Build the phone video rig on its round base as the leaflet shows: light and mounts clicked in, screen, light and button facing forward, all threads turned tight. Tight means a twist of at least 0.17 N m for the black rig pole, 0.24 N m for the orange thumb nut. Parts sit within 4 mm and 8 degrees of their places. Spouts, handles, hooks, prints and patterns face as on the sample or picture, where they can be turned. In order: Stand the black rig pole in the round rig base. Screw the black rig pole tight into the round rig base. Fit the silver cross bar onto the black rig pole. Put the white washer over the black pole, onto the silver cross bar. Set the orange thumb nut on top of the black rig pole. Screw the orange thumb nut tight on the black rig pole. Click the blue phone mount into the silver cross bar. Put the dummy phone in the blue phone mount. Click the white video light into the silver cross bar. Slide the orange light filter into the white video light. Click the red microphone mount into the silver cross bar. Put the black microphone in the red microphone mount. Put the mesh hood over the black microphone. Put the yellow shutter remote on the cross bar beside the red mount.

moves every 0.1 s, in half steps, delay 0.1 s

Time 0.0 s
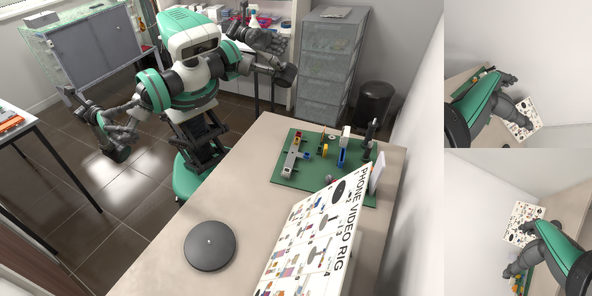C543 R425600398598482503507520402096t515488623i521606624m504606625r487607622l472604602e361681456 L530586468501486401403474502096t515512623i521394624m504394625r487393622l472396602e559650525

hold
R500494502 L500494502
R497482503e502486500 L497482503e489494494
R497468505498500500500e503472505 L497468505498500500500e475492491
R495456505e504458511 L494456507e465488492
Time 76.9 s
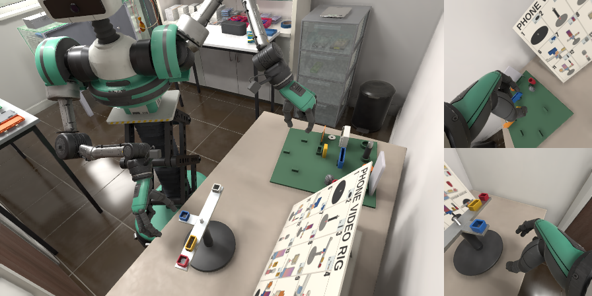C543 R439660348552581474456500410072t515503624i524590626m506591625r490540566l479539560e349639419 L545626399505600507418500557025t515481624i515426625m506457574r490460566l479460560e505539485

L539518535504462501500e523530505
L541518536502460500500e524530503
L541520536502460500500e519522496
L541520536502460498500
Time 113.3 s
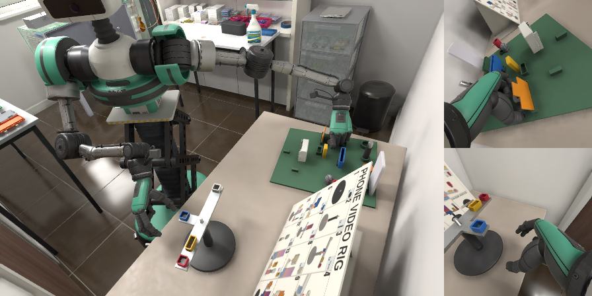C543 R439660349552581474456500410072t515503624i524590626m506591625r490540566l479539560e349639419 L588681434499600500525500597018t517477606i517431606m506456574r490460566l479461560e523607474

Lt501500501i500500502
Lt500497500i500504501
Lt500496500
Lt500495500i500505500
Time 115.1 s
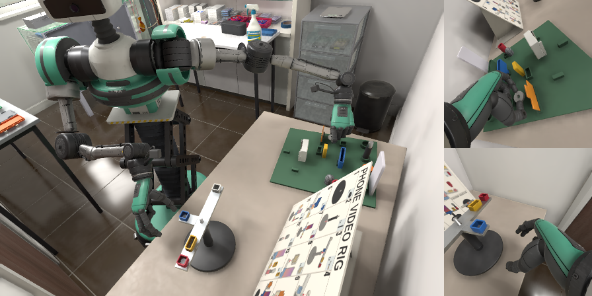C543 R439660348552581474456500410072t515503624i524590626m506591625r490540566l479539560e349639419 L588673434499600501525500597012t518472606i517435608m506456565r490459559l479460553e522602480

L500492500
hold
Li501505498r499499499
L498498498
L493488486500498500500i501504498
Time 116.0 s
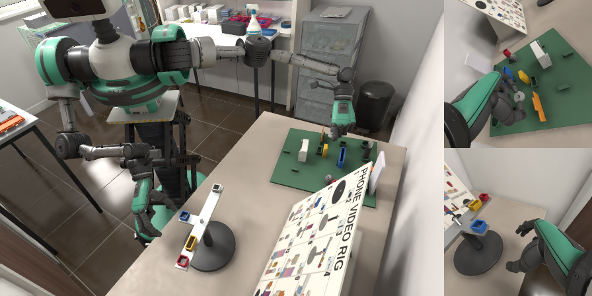C543 R440660348552581474456500410072t515503624i524590626m506591625r490540566l479539560e349639419 L584666426499600501521499598012t517472607i518435608m506455566r490458558l478459553e521598486

L438446419498490502500t500499499m500500502
L432452418500490502500r500500501
L426456418500490500500
L423460420500490500500t499500500m500500501l500500501
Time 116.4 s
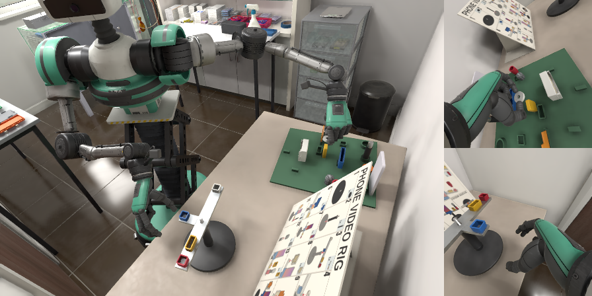C543 R439660349552581474456500410072t515503624i524590626m506591625r490540566l479539560e349639419 L571655410499600501515499599012t517472606i517435608m506456568r490458560l479460555e520592491

L418462423498490500500r500500501
L416466423498490502500
L414470424498490502500
L412474426500490500500
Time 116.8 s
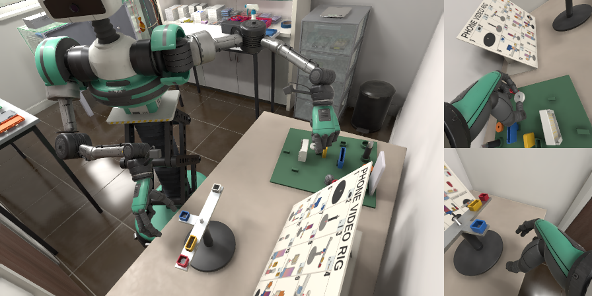C543 R439660349552581474456500410072t515503624i524590626m506591625r490540566l479539560e349639419 L554648395499600501507499600012t517473607i518436607m506456568r490459561l478460555e521587491

L411478430500490500500
L409480429500490502500
L408480431500490502500
L407482431498490500500e515494458
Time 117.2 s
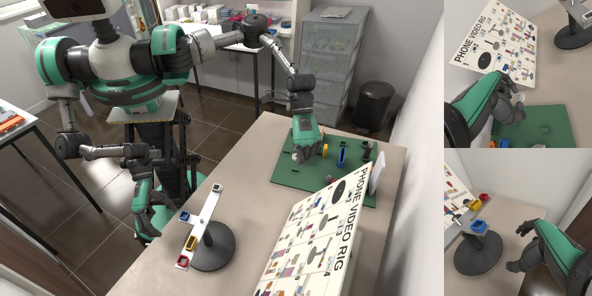C543 R439660349552581474456500410072t515503624i524590626m506591625r490540566l479539560e349639419 L536644380499600501501499600012t517473607i518436607m506456568r490459561l478460555e523582484

L406486433498488500500e516502446
L404486432500488502500
L404490434500490502500
L402490434500490500500
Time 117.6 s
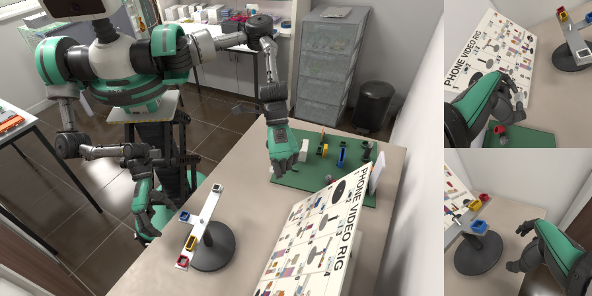C543 R439660349552581474456500410072t515503624i524590626m506591625r490540566l479539560e349639419 L517641367499600501493499600012t517473607i518436607m506456568r490459561l478460555e526582472

L403494436500488500500
L401496438500488500500
L401496438500490500500
L399500439500490500500
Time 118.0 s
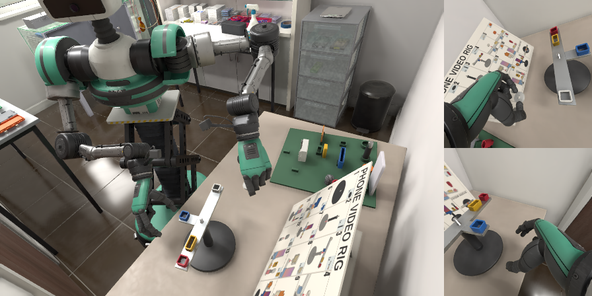C543 R439660348552581474456500410072t515503624i524590626m506591625r490540566l479539560e349639419 L497640354499600501486499599012t517473607i518436607m506456568r490459561l478460555e527584454

L400502440500490500500
L406506445498490500500
L416510451498490500500e470512410
L436514464e476504433
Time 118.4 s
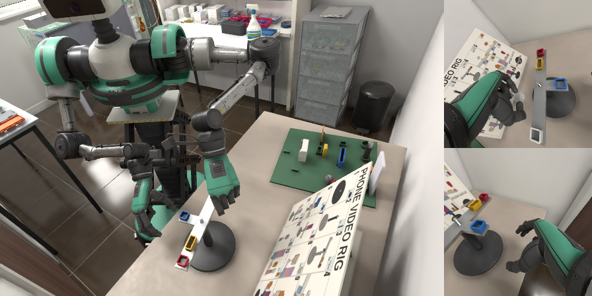C543 R439660348552581474456500410072t515503624i524590626m506591625r490540566l479539560e349639419 L477641343500600501479499598012t517473607i518436607m506456568r490459561l478460555e522588434

L460512477500496500500e483502457
L482510490e490508479
Le497506495
hold
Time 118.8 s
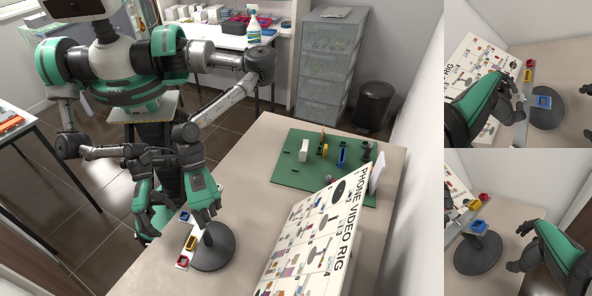C543 R439660348552581474456500410072t515503624i524590626m506591625r490540566l479539560e349639419 L470643338500600501476499597012t517473607i518436607m506456568r490459561l478460555e520589428

hold
hold
hold
hold
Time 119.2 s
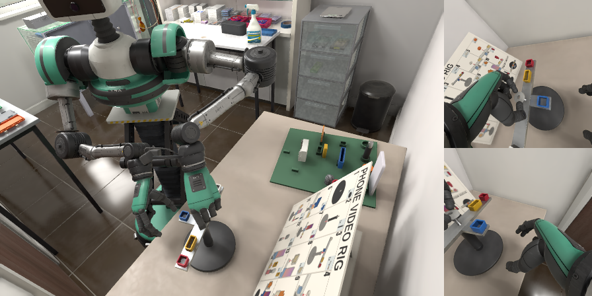C543 R439660348552581474456500410072t515503624i524590626m506591625r490540566l479539560e349639419 L470643339500600501476499597012t517473607i518436607m506456568r490459561l478460555e520589428

Lt500499499i500502500
hold
hold
L500502500
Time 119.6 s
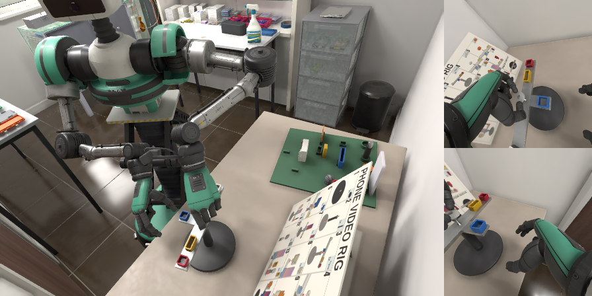C543 R439660348552581474456500410072t515503624i524590626m506591625r490540566l479539560e349639419 L470643339500600501476499597012t517473606i517435608m506456568r490459561l478460555e520589428

L500506500
L500512500
L500514500500500502500
L500516500
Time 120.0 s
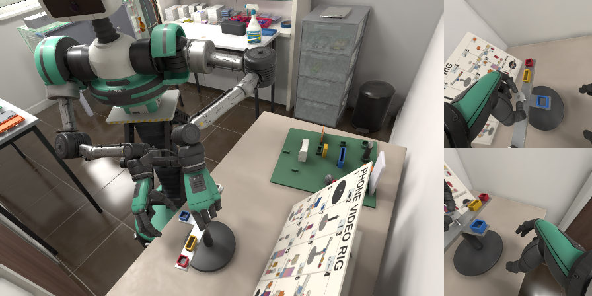C543 R439660348552581474456500410072t515503624i524590626m506591625r490540566l479539560e349639419 L470645338500600501476499597012t517473606i517435608m506456568r490459561l478460555e520589428

L502514500
hold
L500502500
hold
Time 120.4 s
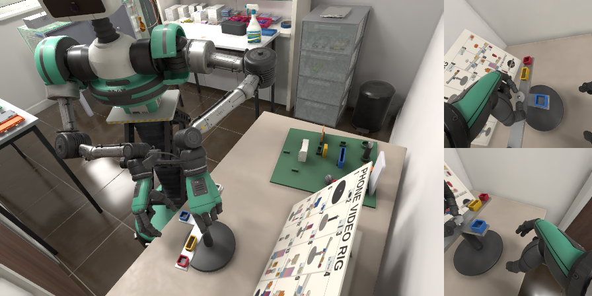C543 R439660348552581474456500410072t515503624i524590626m506591625r490540566l479539560e349639419 L470647339499600501476499597012t517473606i517435608m506456568r490459561l478460555e520590428

hold
L500506500
L500510500
hold
hold
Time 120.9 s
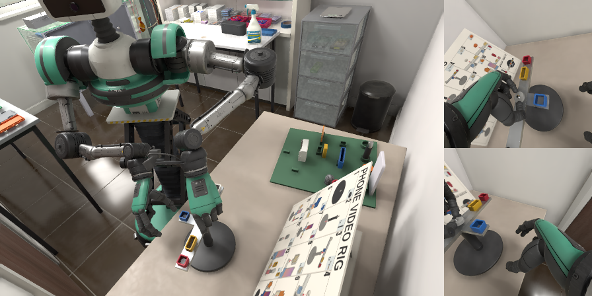C543 R439660348552581474456500410072t515503624i524590626m506591625r490540566l479539560e349639419 L470649338499600501476499597012t517473606i517435608m506456568r490459561l478460555e520590428

L500500500
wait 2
Li500501500
L500498500t500501500i500499500
Lt500502500i500498500
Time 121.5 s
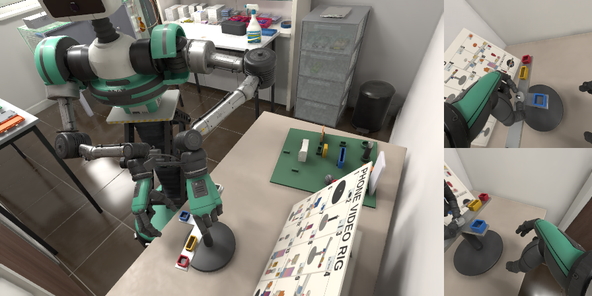C543 R439660348552581474456500410072t515503624i524590626m506591625r490540566l479539560e349639419 L470649338499600501476499597012t517473606i517435608m506456568r490459561l478460555e520590428

Lt500503500i500497500
Lt499503500i499495500m500500501
Lt499507501i499492500m500500503r500500502l500500502
Lt500505500i499493499m500501504r500501503l500501503
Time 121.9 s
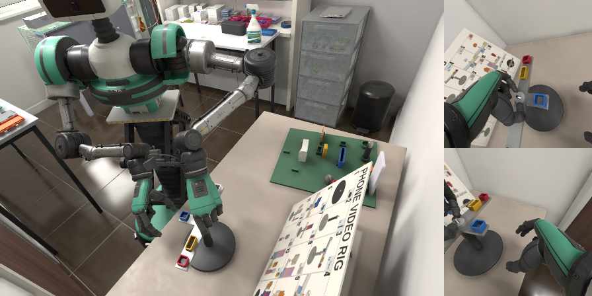C543 R439660348552581474456500410072t515503624i524590626m506591625r490540566l479539560e349639419 L470649338499600501476499597018t516476606i517431608m506456569r490459561l478460555e520590428

L500498502m500500504r500501503l501501503
L500488502m500500503r500501503
L500476500
L500466500l500500501
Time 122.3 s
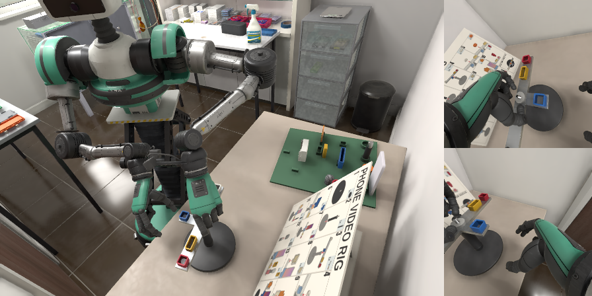C543 R439660348552581474456500410072t515503624i524590626m506591625r490540566l479539560e349639419 L470647339499600501476499597025t517480606i516425607m506456574r490460565l479461559e520590428

L500460500
L500464500
L500472500
L500484500
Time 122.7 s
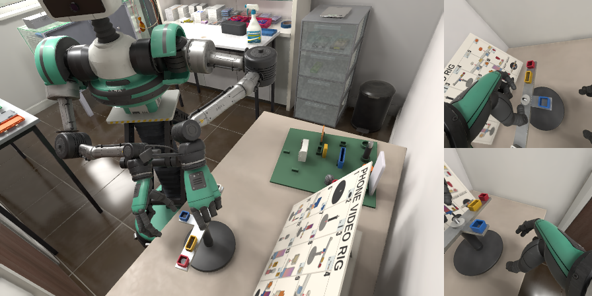C543 R439660348552581474456500410072t515503624i524590626m506591625r490540566l479539560e349639419 L470640338499600501476499597025t517480606i516425607m506456574r490460566l479461560e520588428

hold
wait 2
Lt500501501i500499502m500500501
Lt500505509i500493511m499499512
Lt502515516i501481517m498491532
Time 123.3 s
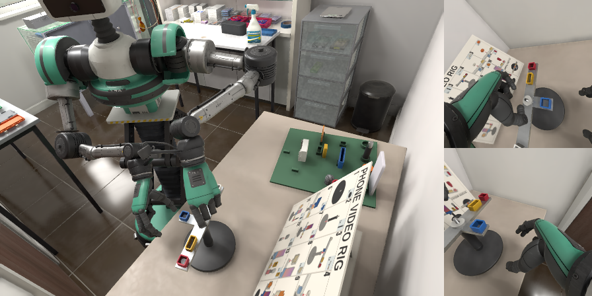C543 R439660348552581474456500410072t515503624i524590626m506591625r490540566l479539560e349639419 L470639338499600501476499597026t517481607i516424609m506456575r490460566l479461560e520588428

Lt499525515i505474513m499463546
Lt499525507i507480505m501441536
Lt498516501m502455517
Lt499507499i503497499m502473502
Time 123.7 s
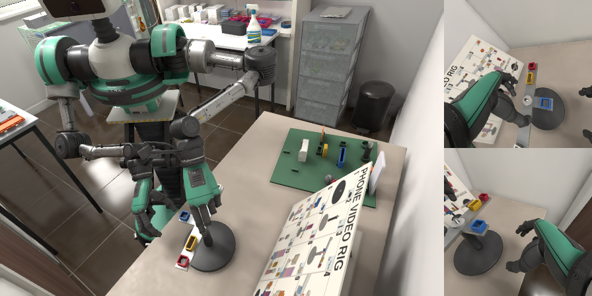C543 R439660348552581474456500410072t515503624i524590626m506591625r490540566l479539560e349639419 L470639338499600501476499597089t516508624i522396625m505411625r490460566l479461560e520588428

Lm500489500
Lt499501500i501499500
Lm500497500
hold
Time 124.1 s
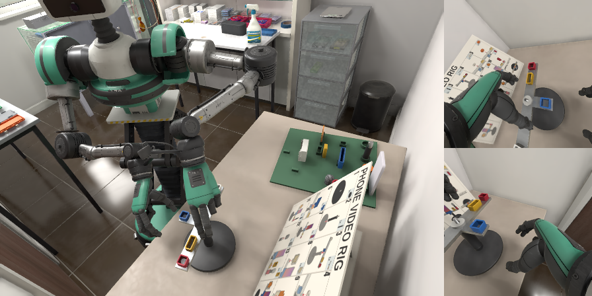C543 R439660348552581474456500410072t515503624i524590626m506591625r490540566l479539560e349639419 L470639338499600501476499597096t515512623i524394624m506394626r490460566l479461560e520588428

hold
hold
L515492507502496498500t500490501i500505501m500506500
L534482513503494497500t500485501i500511501m500511500
L561470521504492493500t500486501i500512501m500512500
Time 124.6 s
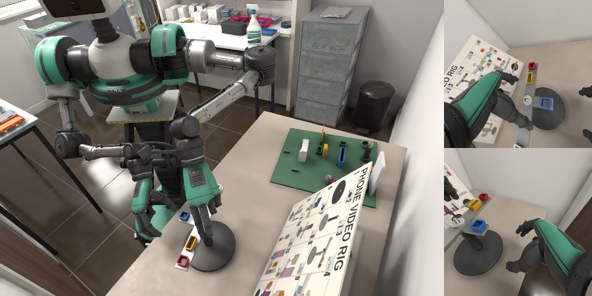C543 R439660348552581474456500410072t515503624i524590626m506591625r490540566l479539560e349639419 L472638339499600502475498597094t515506624i524398625m506397625r490460566l479461560e521588430

L582462528506492491500t500488500i500511500m500512500
L597458533508490491500t500494500i500511500m500512500
L601460534508488491500t500494500i500509500m500510500
L603462536508488491500t500488500i500503500m500504500r500500499l500500499
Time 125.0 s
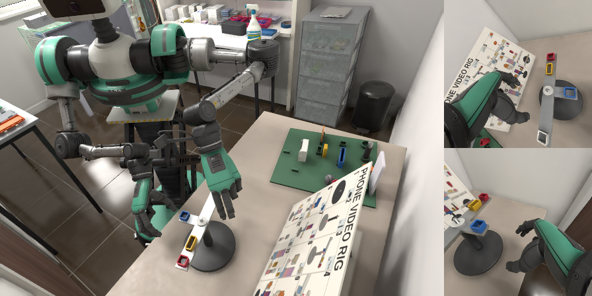C543 R439660348552581474456500410072t515503624i524590626m506591625r490540566l479539560e349639419 L489631345505600505469496595065t515493624i524414626m506413625r490460566l479461560e524585440

L605464537506488493500t500498500m500501500r500500501l501500500
L607468535506490493500t500493499i500504499m500505499r500500499
L609472536506490493500t500504500i500502500m500501500r500500501l500500501
L608476538505490495500t500503500i500501500e507498544
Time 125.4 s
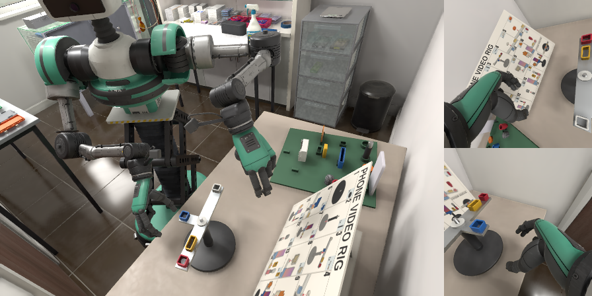C543 R439660348552581474456500410072t515503624i524590626m506591625r490540566l479539560e349639419 L510624352509599510461494592053t515485624i524418625m506418625r490460566l479461559e527583451

L608478538505488495500e505502542
L608480538505490497500e504504538
L608482538503490497500e501500535
L610488538502490498500e501502533
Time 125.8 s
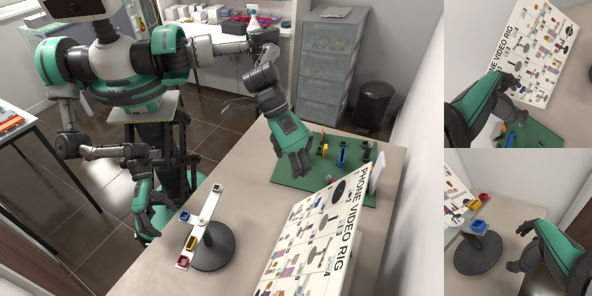C543 R439660348552581474456500410072t515503624i524590626m506591625r490540566l479539560e349639419 L533620359511598514454492589057t515489624i524417626m506417625r490460567l478461560e527584459

L610494540502490498500
L610496540500490498500
L610500540500490498500
L610506542500490500500
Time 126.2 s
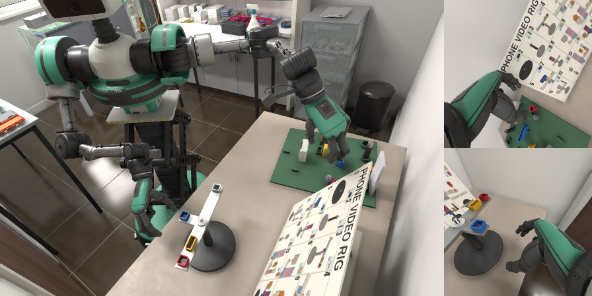C543 R439660348552581474456500410072t515503624i524590626m506591625r490540566l479539560e349639419 L555618367511598516448492585057t515489624i524417626m506417625r490460567l478461560e527584463

L608510542498490500500
L607518544496490499500
L607524544496490501500
L605534545496492501500
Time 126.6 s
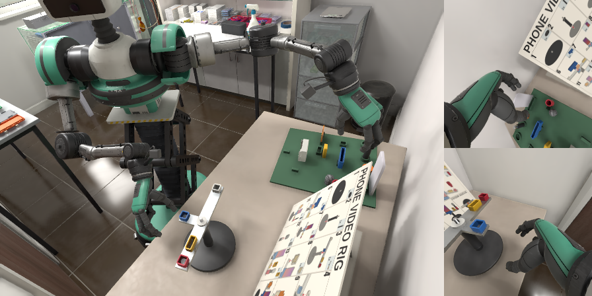C543 R439660348552581474456500410072t515503624i524590626m506591625r490540566l479539560e349639419 L578621375509598515442493581057t515489624i524417626m506417625r490460567l478461560e527583465

L599542544496492501500
L593554545496490501500
L585566543493490503500
L571580542491492504500
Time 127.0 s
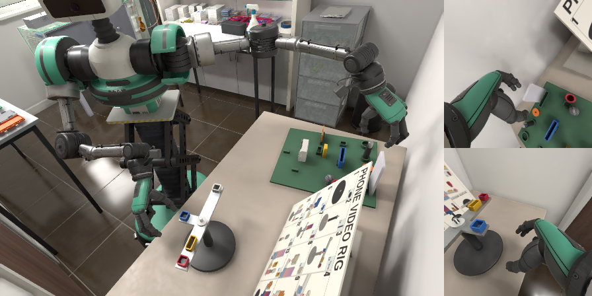C543 R439660349552581474456500410072t515503624i524590626m506591625r490540566l479539560e349639419 L598631384506599513437493578057t515489624i524417625m506417625r490460567l478461560e527584461

L557592541491492504500
L537602537491492502500
L521606533491492502500
L502604527489494504500
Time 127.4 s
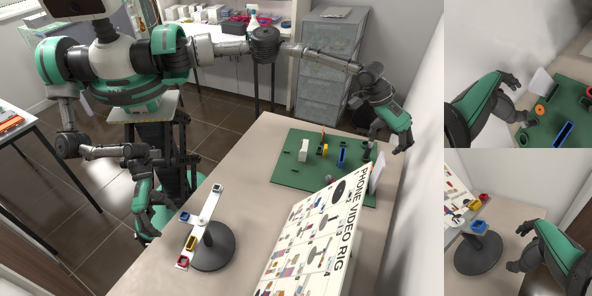C543 R439660348552581474456500410072t515503624i524590626m506591625r490540566l479539560e349639419 L608650392502600507433496574057t515489624i524417625m506417625r490460567l478461560e527586458

L491594523489496504500
L488572516
L490546510495500503500e498514500
L493522503
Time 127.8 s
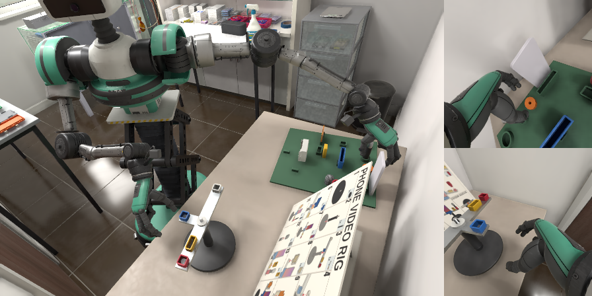C543 R439660349552581474456500410072t515503624i524590626m506591625r490540566l479539560e349639419 L607668396499600501432498573057t515489624i524417625m506417625r490460567l478461560e527589458

hold
hold
L498498500
hold
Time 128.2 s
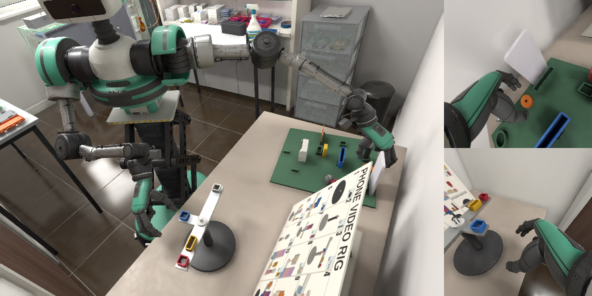C543 R439660348552581474456500410072t515503624i524590626m506591625r490540566l479539560e349640419 L606669396498600500432498573057t515489624i524417625m506417625r490460567l478461560e527589458

hold
hold
L498514500t500495500i500505500m500505500
L496530499498502498500
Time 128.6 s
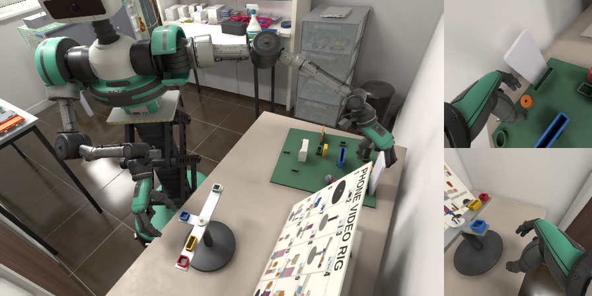C543 R439660348552581474456500410072t515503624i524590626m506591625r490540566l479539560e349640419 L606670396498600500432498573056t515488624i524418626m506418625r490460567l478461560e527590457

L496536499t500495500i500505500m500505500
L500532502t500497500i500502500r500500499
L502520500t501484498i499508499m500508498r500500498l501500498
Lt500498500i500502500m500502500r500500499l501500500
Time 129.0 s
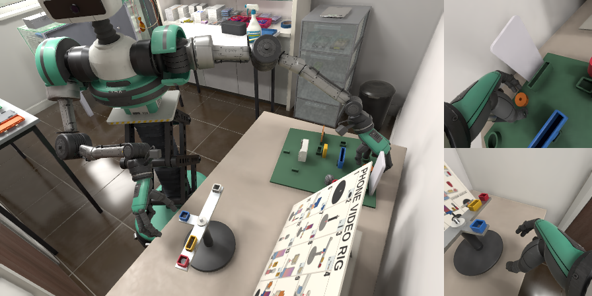C543 R439660348552581474456500410072t515503624i524590626m506591625r490540566l479539560e349640419 L606677396499600500432499574041t515480624i523425625m506424625r490460566l479461560e527591453

Lt501486497i499508498m500508498r500500498l500500498
Lt499507501i501497500m500497501r500500501l500500501
hold
Lt499509501i501495501
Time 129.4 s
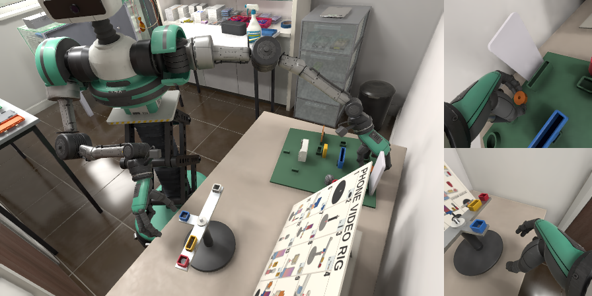C543 R439660349552581474456500410072t515503624i524590626m506591625r490540566l479539560e349640419 L606677396499600500432499574039t515479624i524426625m506425625r490460566l479461559e527591453

Lt500503500i500498500
Lt500494500i500504500m500505500
Lt501494500
Lt500495500i500504500m500505500
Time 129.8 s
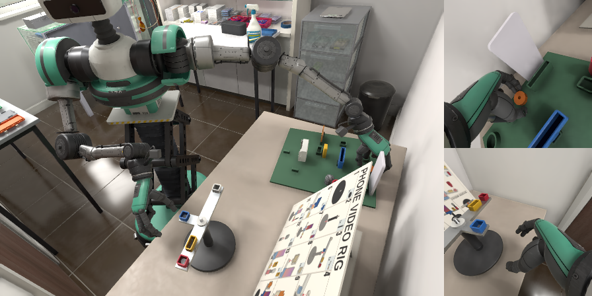C543 R439660348552581474456500410072t515503624i524590626m506591625r490540566l479539560e349640419 L606677396499600500432499574036t515478624i524427625m506428625r490460566l479461560e527591453

Lt500495500i500504500m500505500
Li500504500m500505500
Lt500499500i500504500m500501500
Lt500501499i500502500
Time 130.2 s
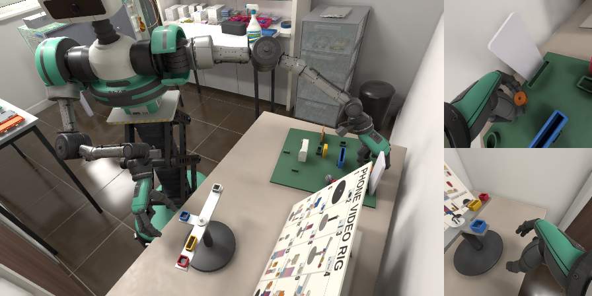C543 R439660348552581474456500410072t515503624i524590626m506591625r490540566l479539560e349640419 L606677396499600500432499574031t515476625i524431625m506431626r490460566l479461560e527591453

Lt501493499i499501500m500503499r500500499l500500499
Lt501487497i499503499m500506498r500500497l501500497
hold
L498494500i499505499m500506498r500500497l501499497
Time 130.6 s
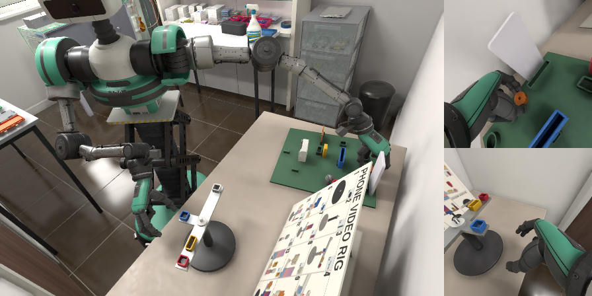C543 R439660348552581474456500410072t515503624i524590626m506591625r490540566l479539560e349640419 L606677396499600500432499574029t515474624i524431625m506431625r490460564l479461557e527591453

L498486500t500491498r500500497l501500497
L500478500r500500497
L500474502i500505499r500500497l500500498
L500468502500498502500
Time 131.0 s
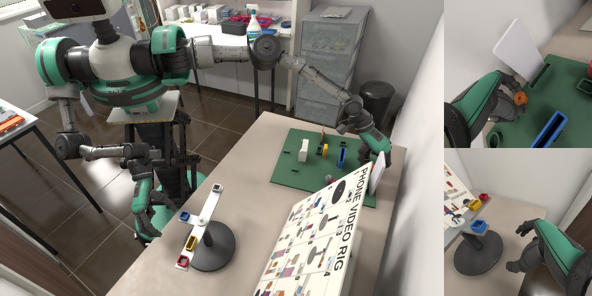C543 R439660348552581474456500410072t515503624i524590626m506591625r490540566l479539560e349640419 L606673396499600500432499574029t515474624i524431625m506431625r490460560l479461554e527590456

L502460502500496502500r500499497l500500498
L503444505499492504500
L503422507499488506500l500499498
L497402505498486508500
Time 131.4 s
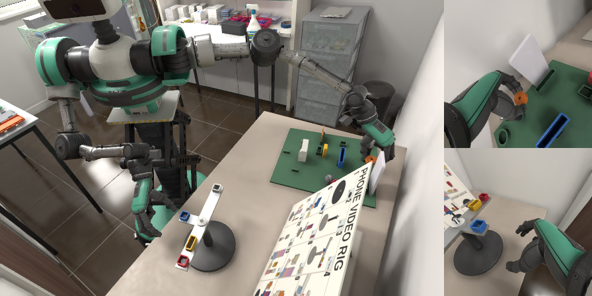C543 R440660348552581474456500410072t515503624i524590626m506591625r490540566l479539560e349640419 L606662396497600499429498570029t515474624i524431625m506431625r490459558l479460552e527587462

L489390502498486508500t500490498r499499499
L480388496499488506500t500488498i499505499m500507498l500499499
L472390490499488506500t501487497i499506499m500508498r500499499
L461394483499490506500t501486496m500508497r500499499l500499499
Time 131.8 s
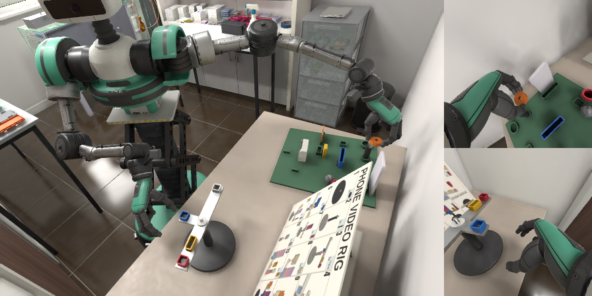C543 R439660349552581474456500410072t515503624i524590626m506591625r490540566l479539560e349640419 L603640396493600498422496563028t515474624i524431625m506431626r490458557l478459551e526582470

L450400477499490506500r500498499
L441408471499492506500
L431416467497492505500t501486497
L423426461499494506500
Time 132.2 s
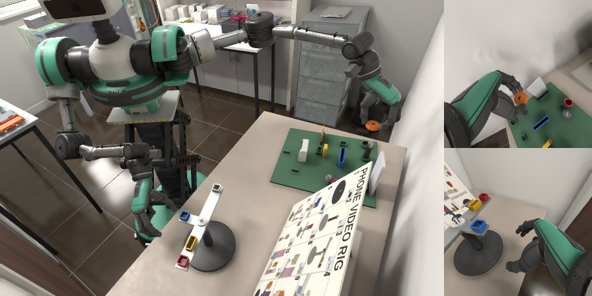C543 R439660348552581474456500410072t515503624i524590626m506591625r490540566l479539560e349640419 L591621391490599496419494558028t515474624i524431625m507431625r490457556l478458551e525577475

L417436458499496504500
L412446454499498504500e500496500
L408454454499498504500e504504493
L404462451e502500490
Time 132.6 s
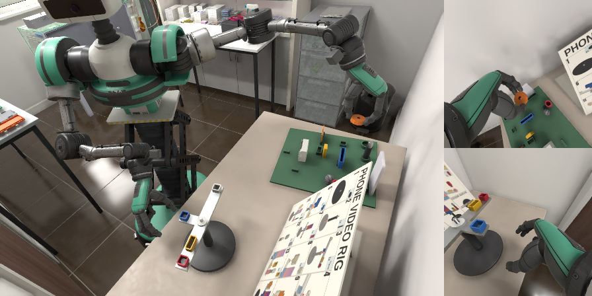C543 R440660348552581474456500410072t515503624i524590626m506591625r490540566l479539560e349639419 L573609382488599495417493556028t515474624i524431625m507431625r490457556l478458551e525576475

L400472450500500502500e504500482
L398480449
L399484447500502502500
L398492449500504502500
